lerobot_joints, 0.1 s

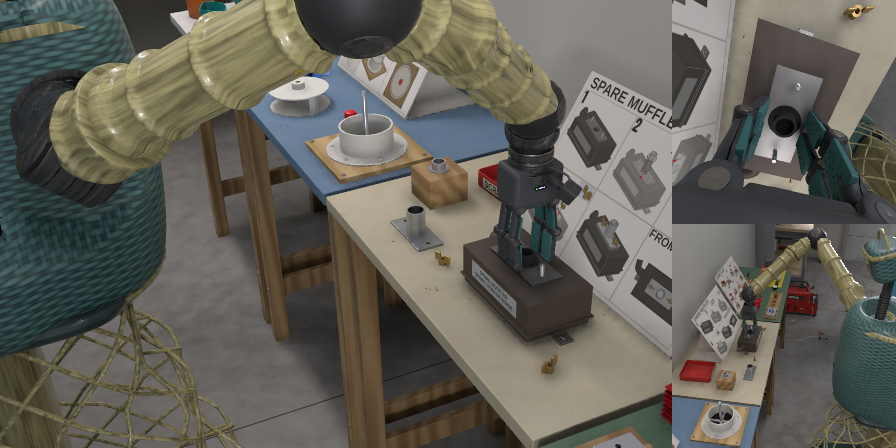R joints 139 48 21 112 -67 -55 -52, 670 -377 101, 0 0 -100, -100 0 0, 44. Torso joints 662. Base. Camera 44 -1319 812, 28 82 -50, 93 -37 -7
{"j1.pos": 138.7, "j2.pos": 47.5, "j3.pos": 21.0, "j4.pos": 112.1, "j5.pos": -67.3, "j6.pos": -54.7, "j7.pos": -52.1, "grip.pos": 40, "t1.pos": 661.7, "forward.pos": 0.0, "left.pos": 0.0, "turn_left.pos": 0.0}

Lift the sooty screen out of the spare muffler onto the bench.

{"j1.pos": 138.8, "j2.pos": 47.4, "j3.pos": 20.8, "j4.pos": 112.3, "j5.pos": -67.6, "j6.pos": -54.5, "j7.pos": -51.8, "grip.pos": 40, "t1.pos": 661.7, "forward.pos": 0.0, "left.pos": 0.0, "turn_left.pos": 0.0}
